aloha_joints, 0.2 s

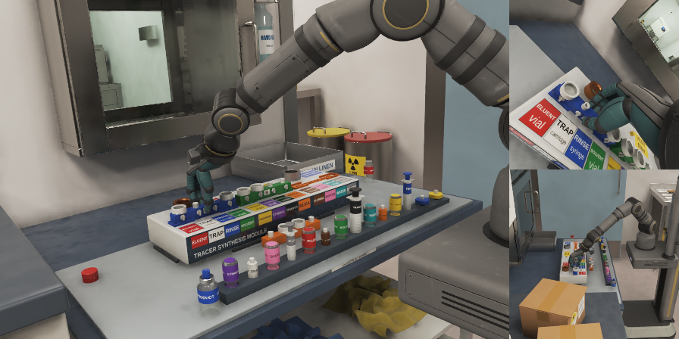R joints -46 40 -17 85 -23 27 55, 554 270 869, 0 0 -100, 100 -1 0, 14, tips 12 27 104, 20 54 105, 5 54 105. Torso joints 500. Base. Camera -170 691 1145, 77 -59 -25, -62 -78 -7
[-0.796, 0.698, -0.289, 1.489, -0.406, 0.475, 0.952, 0.18, 0.012, 0.027, 0.104, 0.020, 0.054, 0.105, 0.005, 0.054, 0.105, 0.500, 0.000, 0.000, 0.000]

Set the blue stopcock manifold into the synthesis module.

[-0.798, 0.714, -0.292, 1.489, -0.407, 0.463, 0.960, 0.00, 0.016, 0.052, 0.094, 0.018, 0.040, 0.100, 0.005, 0.041, 0.100, 0.500, 0.000, 0.000, 0.000]
